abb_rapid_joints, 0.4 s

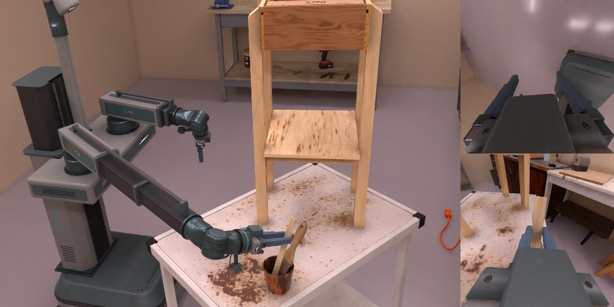R joints 34 223 223 69 -81 -87, 905 -485 175, 65 68 -35, 72 -69 0, 21. L joints -14 11 11 -26 -108 22, 415 181 55, -20 47 -86, 16 -85 -51, 80. Torso joints 515. Camera 1124 -1602 1096, -27 83 -49, 96 27 -7
T_ROB_R: MoveAbsJ [34.2,223.2,223.2,69.4,-81.1,-86.7], vmax, fine, tool0;
T_ROB_R: g_MoveTo 21.4;
T_ROB_L: MoveAbsJ [-13.9,11.3,11.3,-25.7,-107.7,22.0], vmax, fine, tool0;
T_ROB_L: g_MoveTo 80.0;
Set_torso [515.1];

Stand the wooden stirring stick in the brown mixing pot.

T_ROB_R: MoveAbsJ [33.8,222.6,222.6,67.5,-80.3,-86.2], vmax, fine, tool0;
T_ROB_R: g_MoveTo 17.5;
T_ROB_L: MoveAbsJ [-13.9,11.4,11.4,-25.6,-107.6,22.0], vmax, fine, tool0;
